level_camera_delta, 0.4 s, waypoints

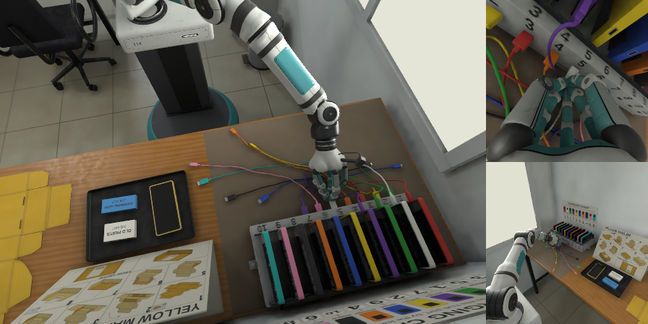R 253 746 202, 16 62 -77, -97 24 0, 3, tips 0 -10 146, 13 -4 147, 5 6 151, -6 9 147, -9 -1 150. Base. Camera 1599, -2 92 39, 100 2 0

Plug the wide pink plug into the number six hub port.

R500498492500500500497t500505497i490503495m491488493r506491494l516504493 B500500500
